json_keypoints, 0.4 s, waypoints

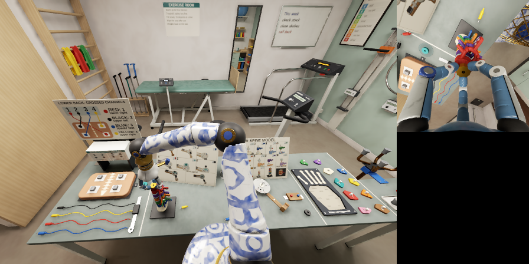R 409 304 254, 1 1 -100, -100 8 0, 22, tips 0 -18 146, 17 9 145, -17 10 146. Base. Camera 26 139 852, 78 -12 -61, -15 -99 0
{"arm": {"points": [408.0, 303.2, 374.4, 429.6, 302.8, 254.5, 387.7, 306.0, 254.3], "thumb": [0.0, -17.8, 145.5], "index": [17.5, 9.0, 145.4], "middle": [-16.6, 10.5, 145.6]}, "base": [0.0, 0.0, 0.000]}

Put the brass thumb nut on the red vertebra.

{"arm": {"points": [406.8, 302.4, 373.9, 415.0, 291.6, 253.9, 400.4, 314.8, 254.0], "thumb": [0.0, -4.2, 138.8], "index": [0.5, 2.0, 137.4], "middle": [-0.3, -0.3, 135.8]}}
